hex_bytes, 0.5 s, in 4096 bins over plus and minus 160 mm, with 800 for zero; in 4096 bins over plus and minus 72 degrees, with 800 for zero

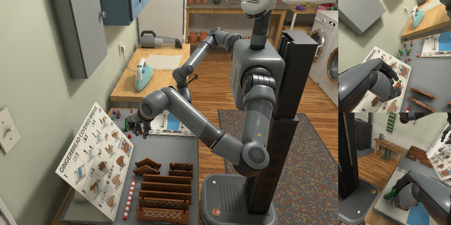R 119 809 1211, 28 96 -2, -8 1 -100, 2, tips 17 38 124, 24 57 125, 6 57 124, -14 43 56. L -115 627 771, 0 100 1, 70 0 -71, 18, tips 17 -30 123, 25 -64 124, 6 -64 124, -13 -40 67. Base. Camera 1638, 0 56 83, 100 1 0

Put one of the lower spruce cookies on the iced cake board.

800800800800800800F017E774783780285C81A8008518208008008008485706107F67E2754D05800800800800800800800800800800800800800800800
